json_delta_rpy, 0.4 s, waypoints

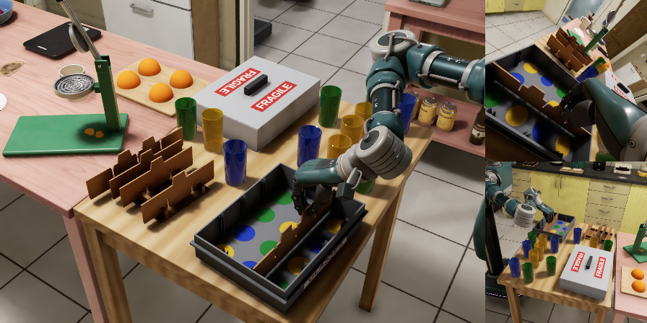R 402 2 85, 9 1 -100, 99 -6 9, 0, tips 15 40 124, 23 53 125, 4 51 125, -10 40 62, -20 38 54. Camera 130 726 832, 39 -67 -63, -87 -50 0

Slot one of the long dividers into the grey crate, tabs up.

{"arm": {"position": {"x": -0.8, "y": 0.6, "z": -5.3}, "rotation": {"roll": 0.1, "pitch": 0.0, "yaw": 0.0}, "thumb": {"thumb_x": 2.0, "thumb_y": 15.0, "thumb_z": -6.0}, "index": {"index_x": -1.0, "index_y": -7.0, "index_z": -3.0}, "middle": {"middle_x": 1.0, "middle_y": -8.0, "middle_z": -4.0}, "ring": {"ring_x": -0.2, "ring_y": 0.2, "ring_z": 0.0}, "little": {"little_x": -1.0, "little_y": 0.0, "little_z": 0.0}}}
